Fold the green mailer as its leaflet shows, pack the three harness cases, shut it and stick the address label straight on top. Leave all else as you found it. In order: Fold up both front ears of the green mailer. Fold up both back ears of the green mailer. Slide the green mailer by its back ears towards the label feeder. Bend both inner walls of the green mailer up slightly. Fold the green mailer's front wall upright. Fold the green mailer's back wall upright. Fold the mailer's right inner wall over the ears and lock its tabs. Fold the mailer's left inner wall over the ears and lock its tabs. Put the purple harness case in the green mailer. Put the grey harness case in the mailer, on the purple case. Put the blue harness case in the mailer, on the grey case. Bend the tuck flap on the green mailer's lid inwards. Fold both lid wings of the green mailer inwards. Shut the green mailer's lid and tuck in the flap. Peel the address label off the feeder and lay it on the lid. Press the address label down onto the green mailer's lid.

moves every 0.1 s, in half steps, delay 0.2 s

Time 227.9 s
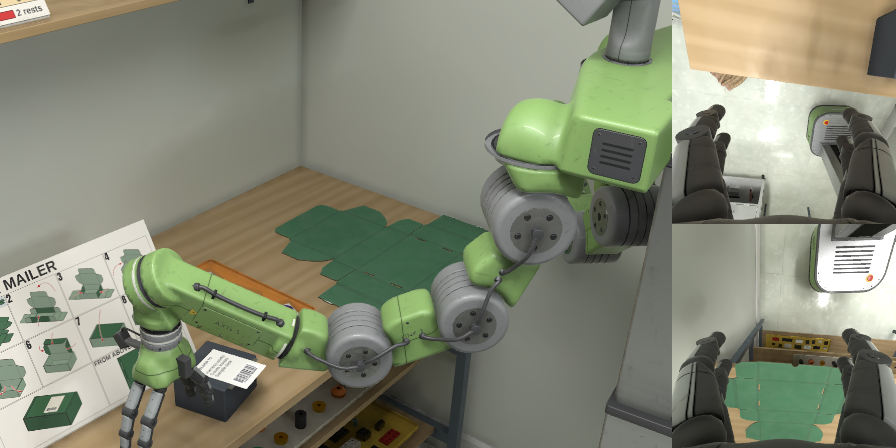C528 R612723678500600500446500416126t518426647i518574647m482574647r482426647e619688606 L438723519500600500553500585126t518574647i518426647m482426647r482574647e510687520

R503500500 L503498500
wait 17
R495502504 Lt500499500i500501500m500501500r500499500
R464514523t500506500i500494500m500494500r500506500 Lt500494500i500506500m500506500r500494500
R432526544t500512500i500489500m500489500r500511500e488512547 Lt500488500i500512500m500512500r500488500
R417528554t500511500i500489500m500489500r500511500e481504557 Lt500489500i500512500m500512500r500488500
R413526552t500509499i500489499m500489499r500511499e475500556 Lt500491500i500511500m500511500r500489500
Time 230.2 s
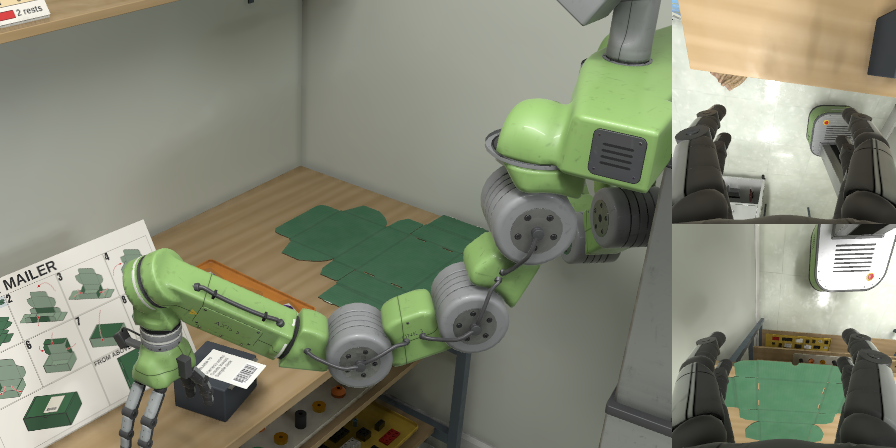C528 R608724680500600500446500416126t518428647i518572647m482572647r482428647e619689609 L438723518500600500553500585126t518572647i518428647m482428647r482572647e510687520

R405520538t500506500i500489500m500489500r500511500e471500549 Lt500494500i500511500m500511500r500489500
R397516522t500505500i500489500m500489500r500511500 Lt500495500i500511500m500511500r500489500
R391512506t500506500i500488500m500488500r500512500 Lt500495500i500511500m500511500r500489500
R393508490t500507500i500489498m500489498r500511498 Lt500493499i500511497m500511497r500489497
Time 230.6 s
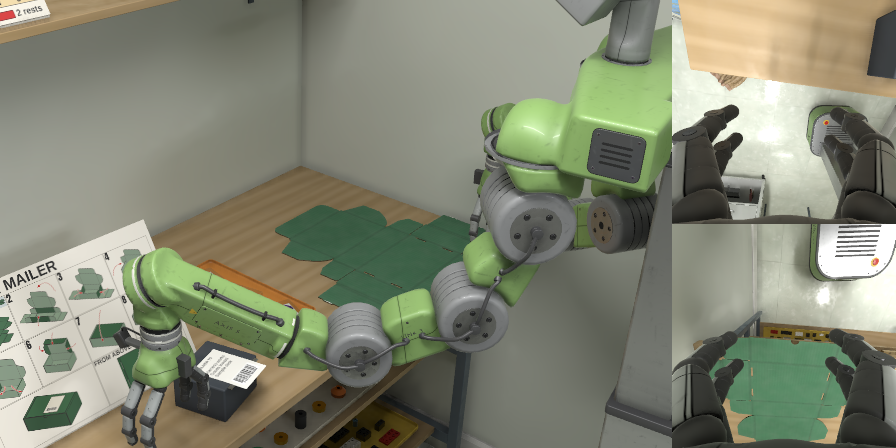C528 R589730690501600499446500416100t518441647i518557647m482557647r482443647e613689621 L438723519500600500553500585100t518559647i518443647m482443647r482557647e510687520

R411504469t500508500i500489493m500489493r500511493 Lt500492500i500511493m500511493r500489493
R435502456t500508500i500488487m500488487r500512487 Lt500491500i500512488m500512488r500488488
R467500468t500508498i500488486m500488486r500512486 Lt500491498i500512487m500512487r500488487
R492500488t500509494i500489490m500489490r500511490 Lt500491493i500511490m500511490r500489490
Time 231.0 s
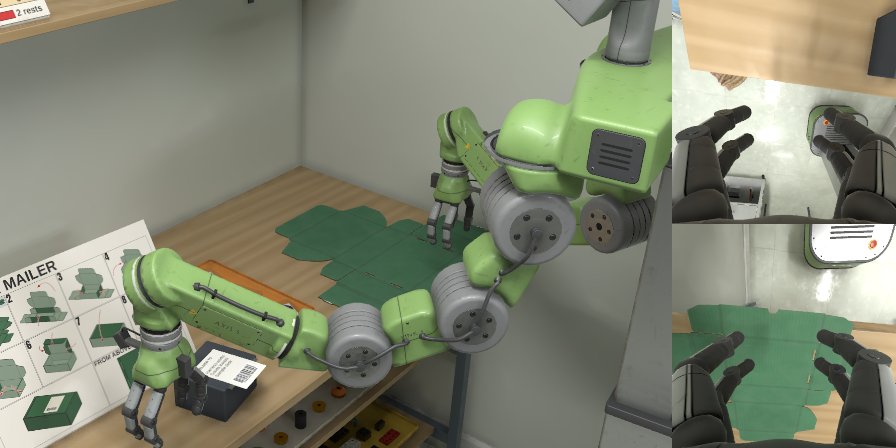C528 R566732688501600500446500416078t518449647i518543644m482543644r482457644e606691626 L438723519500600500553500585077t518551646i518458644m482458644r482542644e511687520

Rt500509491i500489496m500489496r500511496 Lt500491490i500510495m500510495r500490495
Rt500510488i500490499m500490499r500510499 Lt500490487i500509498m500509498r500491498
Rt500511490i500495500m500495500r500505500 Lt500489490i500505500m500505500r500495500
Rt500509493i500495500m500495500r500505500 Lt500491494i500505500m500505500r500495500
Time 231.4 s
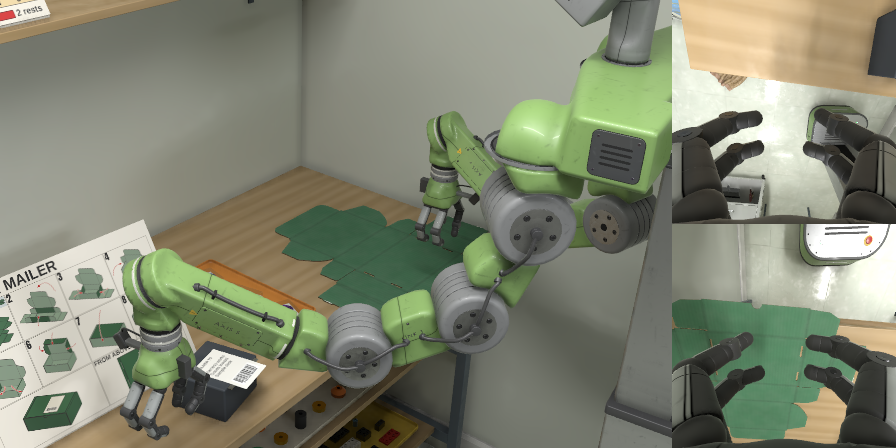C528 R561732684500600500446500416051t518461641i518528631m482528631r482472631e605692625 L438723518500600500553500585051t518539640i518472631m482472631r482528631e511687520

Rt500508497 Lt500493498i500504500m500504500r500496500
R503498500t500507499 L504496499t500493500i500503500m500503500r500497500
Rt500506500
Rt500505500 Lt500496500
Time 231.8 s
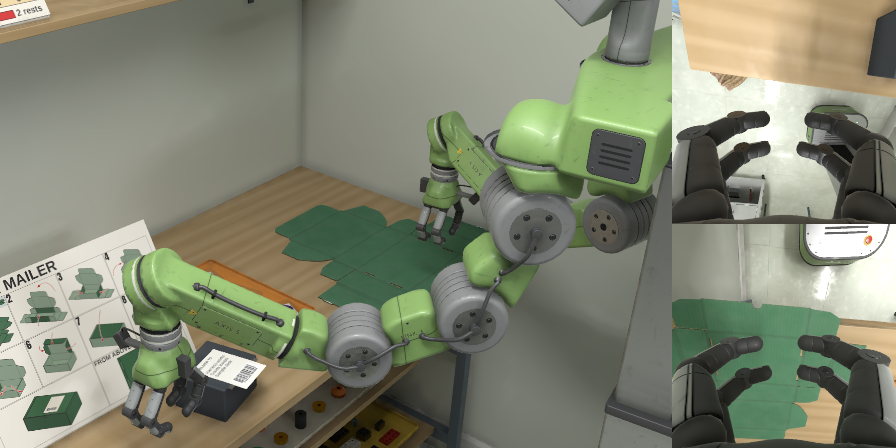C528 R561733684500600500446500416032t518473631i518521631m482521631r482479631e605692625 L438723519500600500553500585032t518527631i518479631m482479631r482521631e510687520

Rt500501499i500497499m500497499r500503499 Lt500500499i500503499m500503499r500497499
Rt500503497i500492496m500492496r500508496 Lt500496497i500509496m500509496r500491496
Rt500501500i500501500m500501500r500499500 Lt500499499i500502499m500502499r500498499
R504500499502500499500i500503501m500503501r500497501 Lt500499501i500497501m500497501r500503501
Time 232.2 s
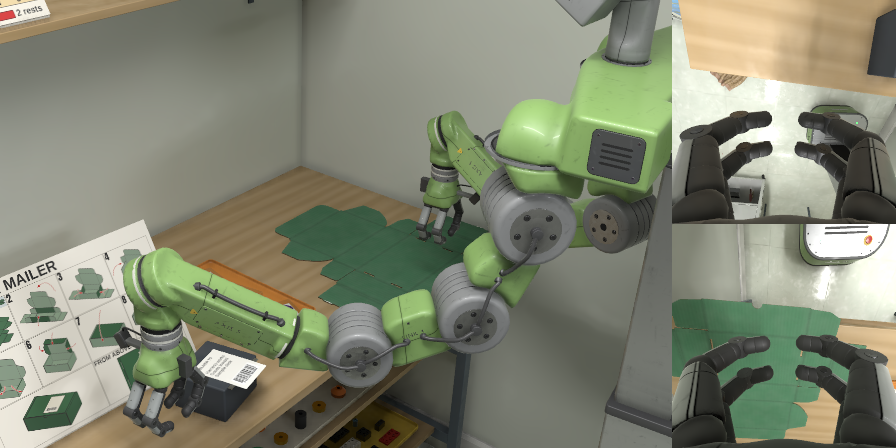C528 R561732685500600500446500416024t518479631i518520631m482520631r482480631e605692625 L439723518500600500553500585025t518521631i518480631m482480631r482520631e511687520

R506504500503498495500
R507508502505496490500r500498501
R508510503508494488500
R510510505511494485500
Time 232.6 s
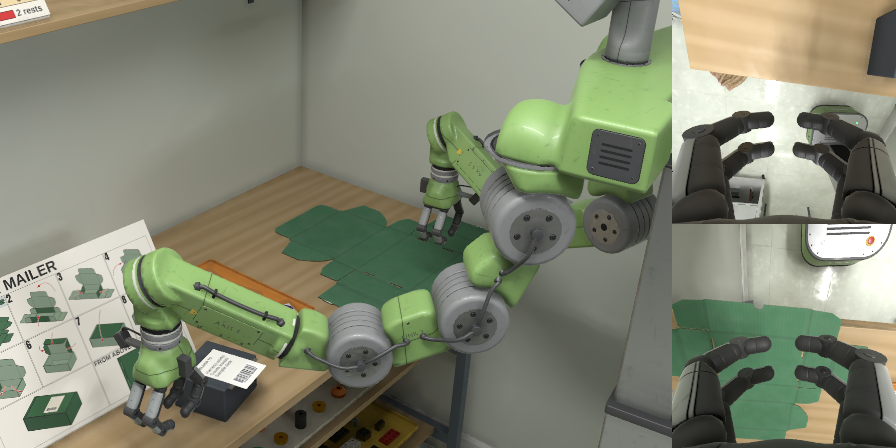C528 R562733685502600501447502415023t518480631i518519630m482519630r482481630e605692625 L439723518500600500553500585023t518520630i518481630m482481630r482519630e511687520

R512512505513492481500
R514512507514488477500
R512510508519486473500
R514506509522484470500
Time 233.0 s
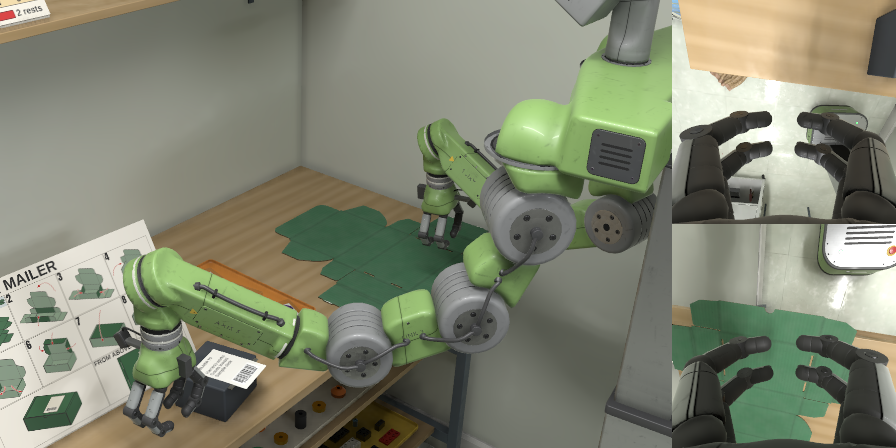C528 R564735686514599509452515413024t518480631i518520631m482520631r482480631e604692623 L439723518500600500553500585024t518520631i518480630m482480630r482520630e511687520

R512502511523482466500
R511496512526480463500e489514488
R505486514531476462500
R499474514534474460500
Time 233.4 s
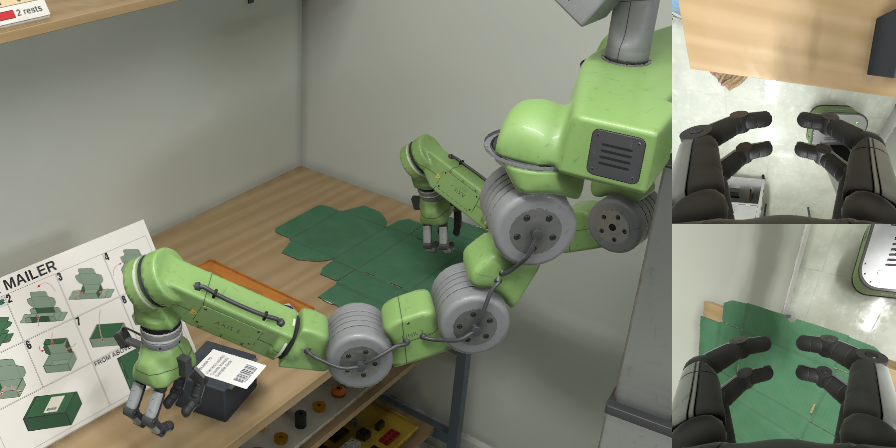C528 R567737689534590527469537413024t518480631i518520631m482520631r482480631e602693621 L439723518500600500553500585024t518520631i518480630m482480630r482520630e511687520

R491464511538472456500
R481454509543466452500
R474448510550460448500
R478462514551458452500
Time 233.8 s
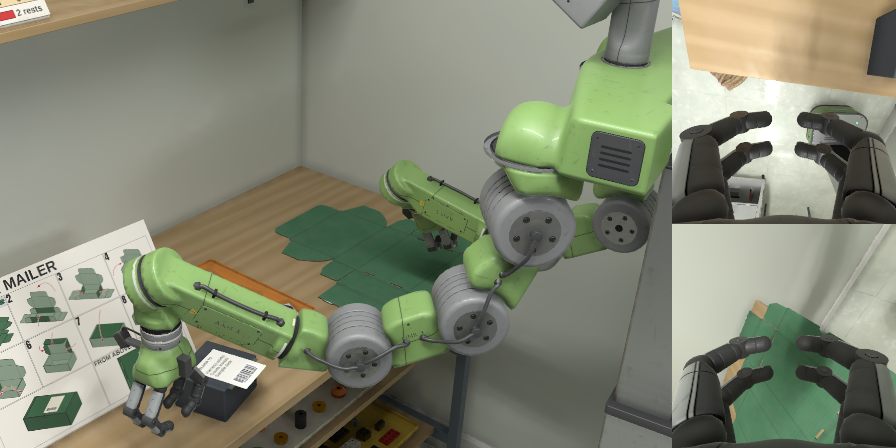C528 R567731693550566555501564423024t518480631i518520631m482520631r482480631e601696617 L439723518500600500553500585024t518520631i518480630m482480630r482520630e511687520

R489492518542460463500
R506522522529464475500
R514546522518464484500
R516556518512462489500
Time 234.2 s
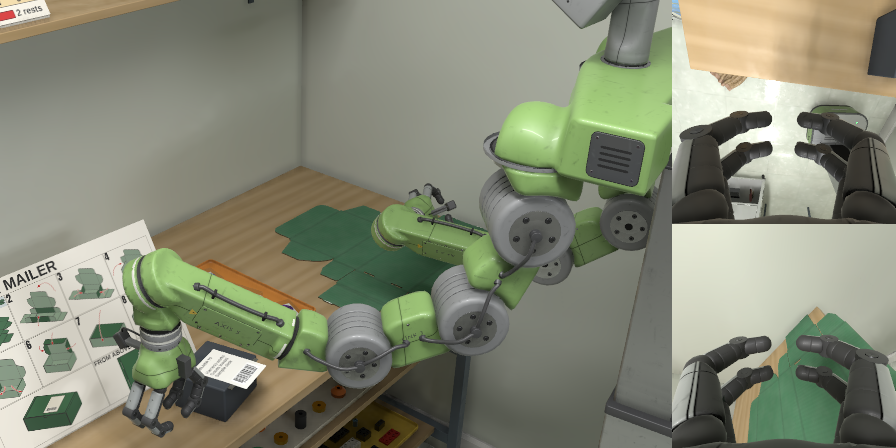C528 R562722696545524586545577455024t518480631i518520631m482520631r482480631e604700612 L438723518500600500553500585024t518520631i518480630m482480630r482520630e511687520

R513550512508460491500e563506472
R511526506506456489500
R503490500511454485500
R489454494517452474500
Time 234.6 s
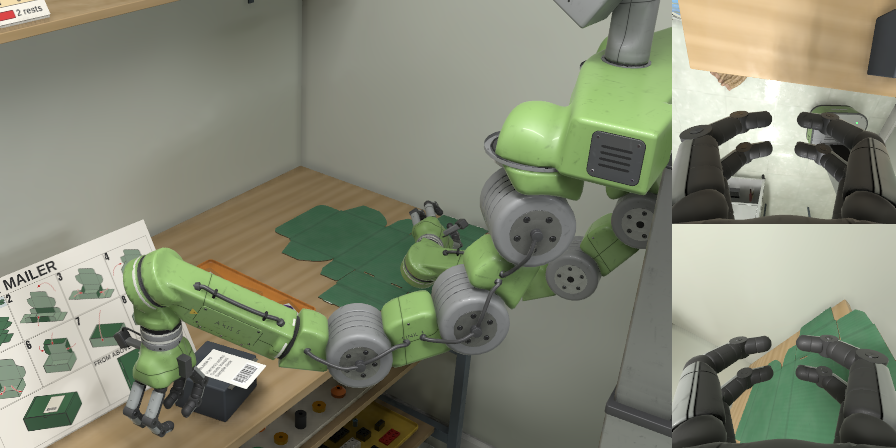C528 R563732701520511597563575479024t518480631i518520631m482520631r482480631e617704607 L439723518500600500553500585024t518520631i518480630m482480630r482520630e511687520

R468432488524448460500
R442434479530446447500e536482471
R420454469535444434500e518484481
R408482459538442422500e508486488 Le500500500
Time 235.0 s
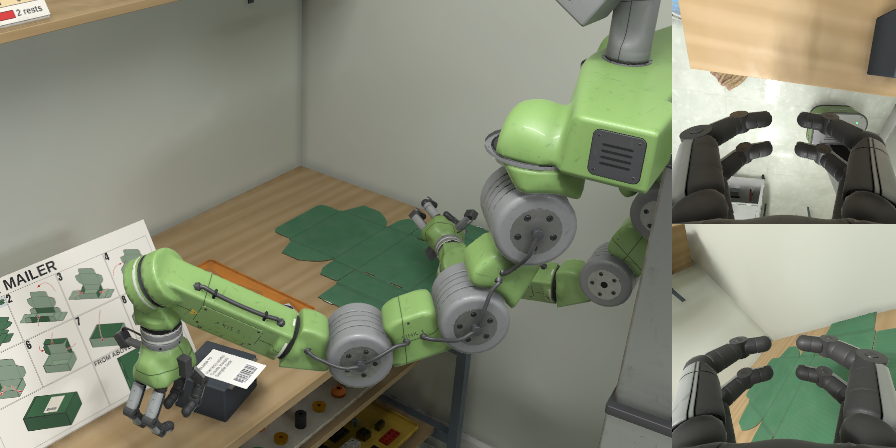C528 R558723699485498599579560513024t518480631i518520631m482520631r482480631e630702599 L439723518500600500553500585024t518520631i518480630m482480630r482520630e511687520

R410518452537444412500e502494490
R418554449537448406500e495504497
R429578453537450406500e487514503
R437580459535452419500e482518510
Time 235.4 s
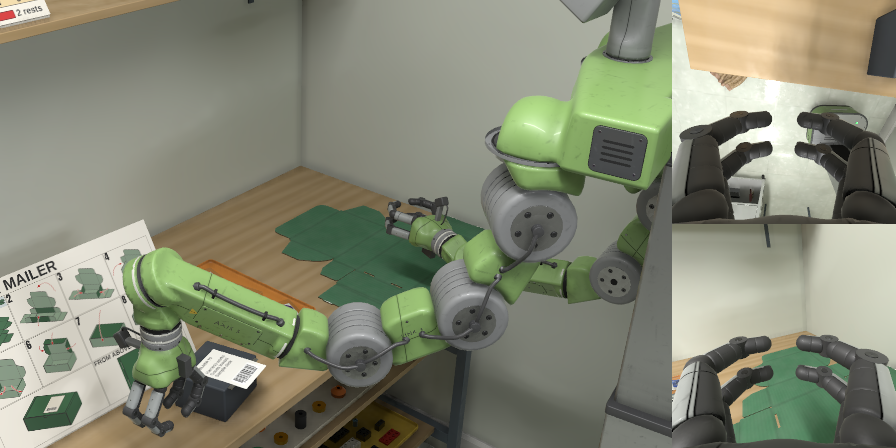C528 R537719690443496582582501557024t518480631i518520631m482520631r482480631e633699596 L438723518500600500553500585024t518520631i518480630m482480630r482520630e511687520

R440566462534454436500e476518515
R444556461535454448500e475522517 Le498498501
R443538459537450457500
R442520458542442466500e469516522 Le500496500
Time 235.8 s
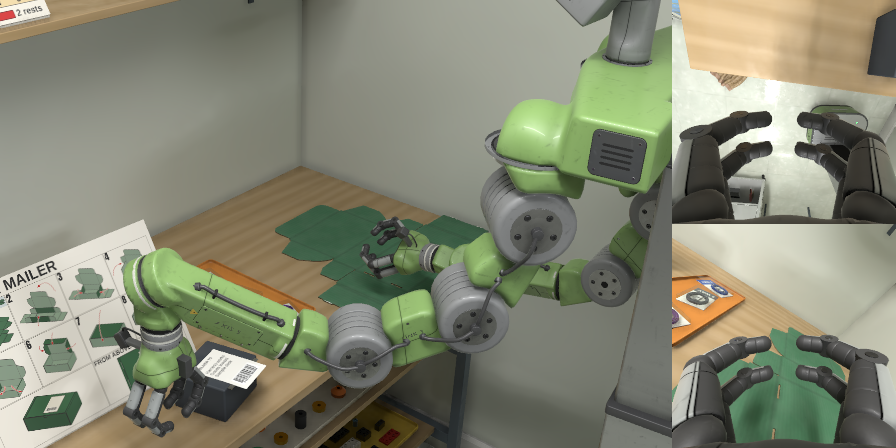C528 R521737680422518560540442570024t518480631i518520631m482520631r482480631e629702598 L439723518500600500553500585024t518520631i518480630m482480630r482520630e511688520

R445496458543438473500e464506526
R456472464538440483500e464498526
R471460473529444485500
R485458476527448485500
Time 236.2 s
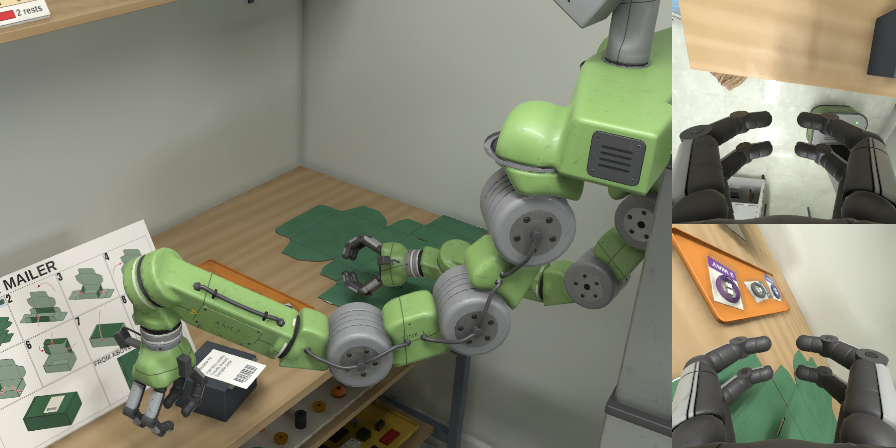C528 R508742669409527532494416554024t518480631i518520631m482520631r482480631e623706602 L439723518500600500553500585024t518520631i518480630m482480630r482520630e511687520

R497464479525450483500
R508470482523454480500
R516474488524456479500
R526480493524458479500
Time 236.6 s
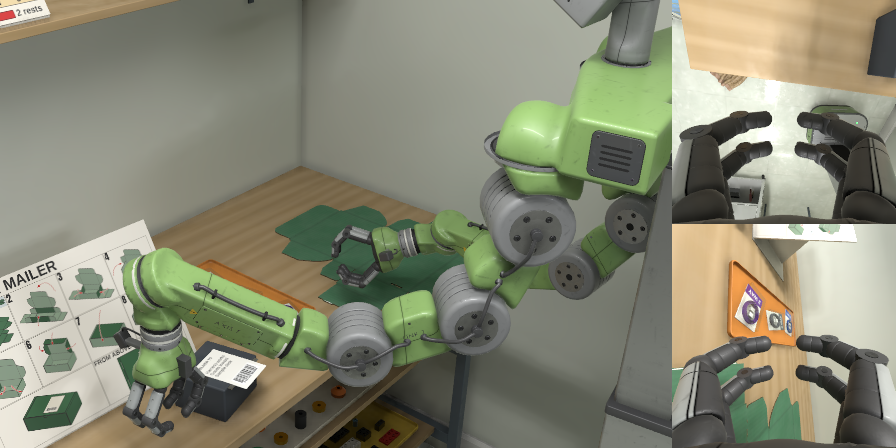C528 R503736662406535502467410527024t518480631i518520631m482520631r482480631e617704607 L439723518500600500553500585024t518520631i518480630m482480630r482520630e511687520

R535484501524462476500
R543488507523464475500
R549488513523466475500
R553490518523468475500
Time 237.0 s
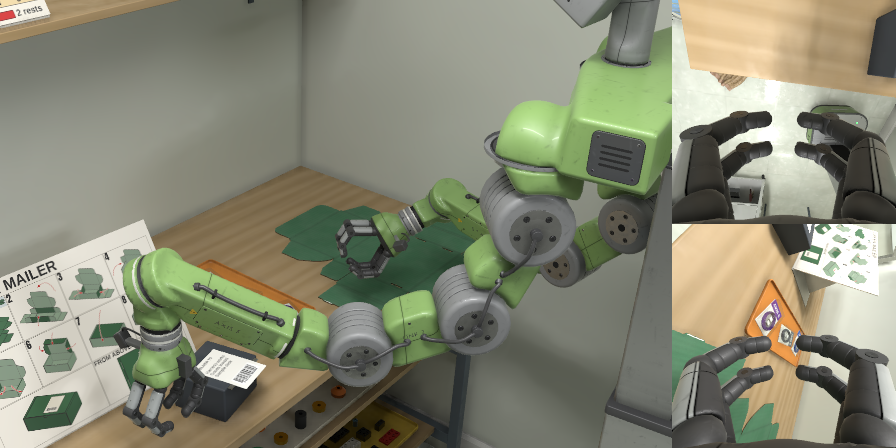C528 R509733659417552482447415496024t518480631i518520631m482520631r482480631e613701613 L439723518500600500553500585024t518520631i518480630m482480630r482520630e511687520

R557494522524470473500
R558498521524470473500
R558500521523470472500
R558504521523472472500
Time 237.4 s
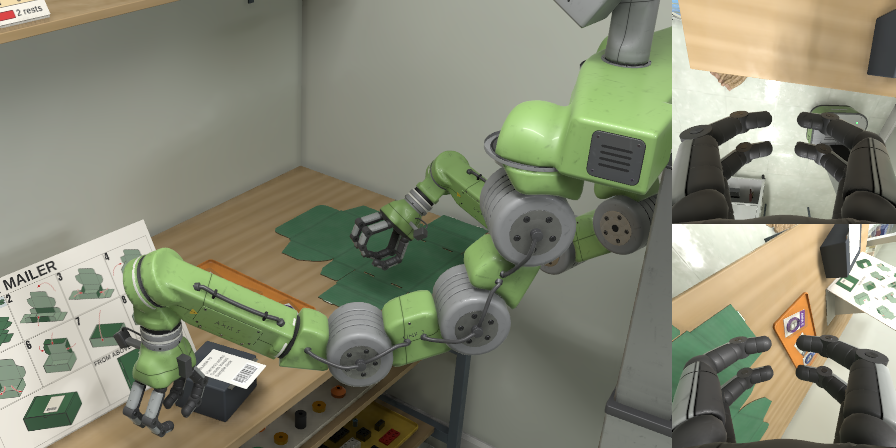C528 R520732662434571475436430468024t518480631i518520631m482520631r482480631e610697617 L439723518500600500553500585024t518520631i518480630m482480630r482520630e511687520

R557506519523472472500
R556508518520472472500
R551506516519472473500
R547502517517474474500
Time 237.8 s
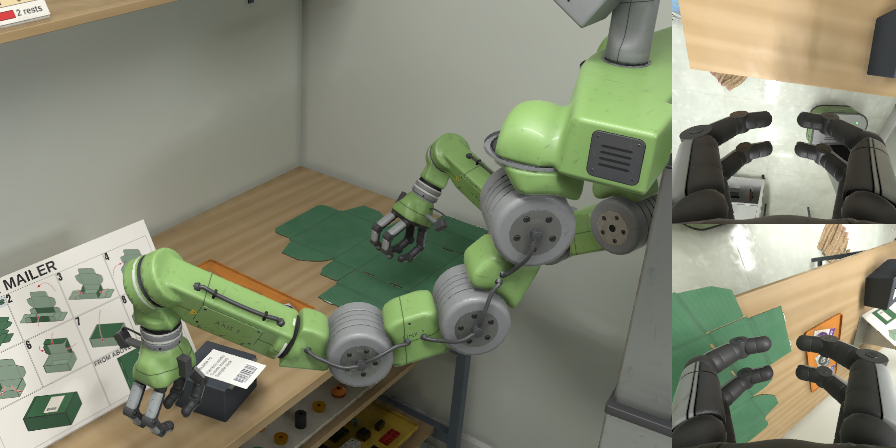C528 R533734666456587478434452443024t518480631i518520631m482520631r482480631e608694620 L439723518500600500553500585024t518520631i518480630m482480630r482520630e511687520

R544502517514478477500
R540500515513480478500
R533498514511482482500
R528498510508486485500
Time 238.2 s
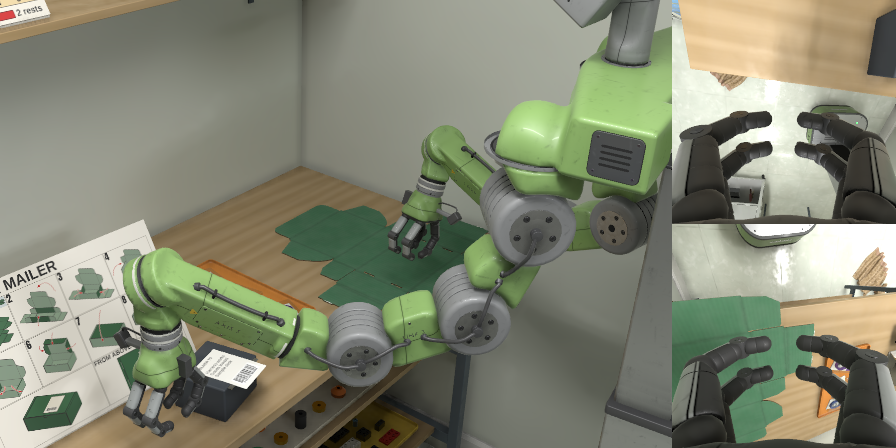C528 R544736670478596483439473426024t518480631i518520631m482520631r482480631e606692622 L439723518500600500553500585024t518520631i518480630m482480630r482520630e511687520

R524498509508490488500
R517498507506492492500
R508498503503494495500
R504498502500498497500
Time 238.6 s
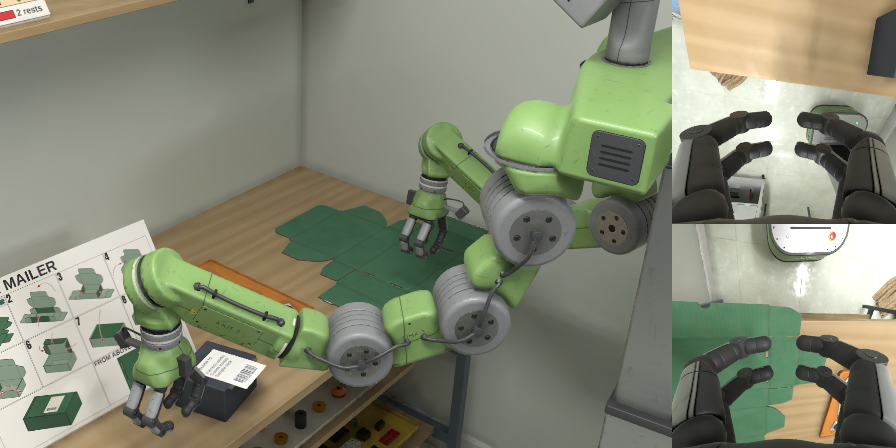C528 R551736672491599488445485418024t518480631i518520631m482520631r482480631e605691622 L439723518500600500553500585024t518520631i518480630m482480630r482520630e511687520

hold
hold
hold
hold
